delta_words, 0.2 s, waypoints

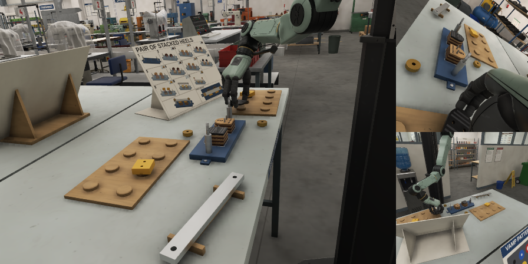R 131 319 1074, 1 100 0, -69 1 -73, 48, tips 20 23 149, 31 90 150, 8 90 150, -14 48 74. Base. Camera 368, -3 38 93, 100 7 0

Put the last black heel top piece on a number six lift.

R left 26 up 12 near 25 cw 10 close 15t501515498i499492499m500492498r500501497 B500500500
